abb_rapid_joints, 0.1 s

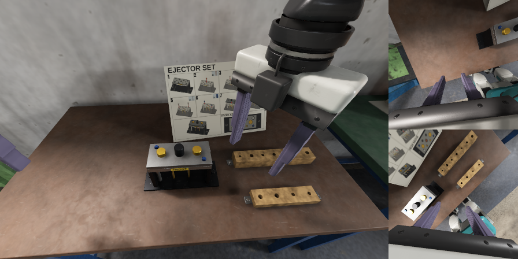R joints 132 35 -101 117 126 -88 129, 329 -114 273, 0 0 -100, -78 -62 0, 80. L joints 120 80 -90 122 -68 112 -139, 318 356 259, 0 0 -100, -10 -100 0, 50. Torso joints 355. Base. Camera 151 0 507, 71 0 -71, 0 -100 0
T_ROB_R: MoveAbsJ [131.7,35.1,-101.3,117.2,126.2,-87.6,129.4], vmax, fine, tool0;
T_ROB_R: g_MoveTo 79.5;
T_ROB_L: MoveAbsJ [120.5,79.7,-90.0,121.9,-68.4,112.1,-139.1], vmax, fine, tool0;
T_ROB_L: g_MoveTo 50.2;
Set_torso [355.3];
Set_base [0.0,0.0,0.0];

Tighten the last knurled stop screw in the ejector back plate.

Stop;
